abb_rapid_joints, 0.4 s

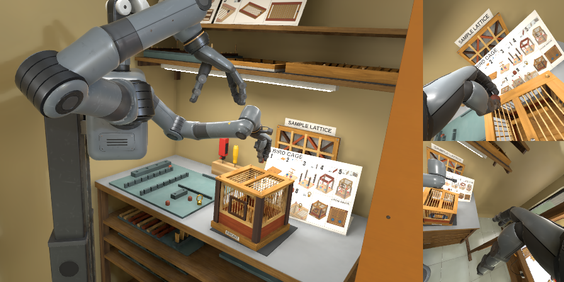R joints 98 139 -52 139 -58 82 -149, 301 -241 1441, 0 0 -100, 100 0 0, 96, tips 17 -13 122, 29 106 123, 6 107 125, -18 107 121. L joints 36 30 -40 100 9 -103 84, 617 178 1118, 1 1 -100, -75 -66 -2, 11, tips 17 -32 123, 25 -59 125, 6 -61 124, -14 -42 56. Torso joints 856. Camera 94 -1092 1588, 22 93 -29, 98 -21 6
T_ROB_R: MoveAbsJ [98.3,138.6,-51.5,138.6,-58.2,81.7,-149.0], vmax, fine, tool0;
T_ROB_R: g_MoveTo 96.0;
T_ROB_R: Set_thumb [16.9,-12.7,121.9];
T_ROB_R: Set_index [29.1,106.0,123.5];
T_ROB_R: Set_middle [5.6,107.0,124.6];
T_ROB_R: Set_ring [-18.0,106.8,121.1];
T_ROB_L: MoveAbsJ [36.0,30.5,-40.1,99.8,8.5,-103.2,83.7], vmax, fine, tool0;
T_ROB_L: g_MoveTo 11.0;
T_ROB_L: Set_thumb [16.7,-32.4,123.2];
T_ROB_L: Set_index [24.5,-58.7,124.8];
T_ROB_L: Set_middle [5.6,-61.3,124.4];
T_ROB_L: Set_ring [-13.5,-42.4,56.3];
Set_torso [856.4];

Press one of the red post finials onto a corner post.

T_ROB_R: MoveAbsJ [98.3,138.7,-51.7,138.7,-58.2,81.6,-149.1], vmax, fine, tool0;
T_ROB_R: Set_thumb [16.8,-12.7,121.9];
T_ROB_R: Set_index [29.1,105.9,123.5];
T_ROB_L: MoveAbsJ [50.4,18.8,-44.6,77.5,9.5,-98.9,85.6], vmax, fine, tool0;
T_ROB_L: g_MoveTo 0.0;
T_ROB_L: Set_thumb [18.4,-47.6,118.7];
T_ROB_L: Set_index [23.6,-50.5,122.0];
T_ROB_L: Set_middle [5.6,-55.1,122.0];
T_ROB_L: Set_ring [-13.4,-42.4,56.2];
Set_torso [857.2];
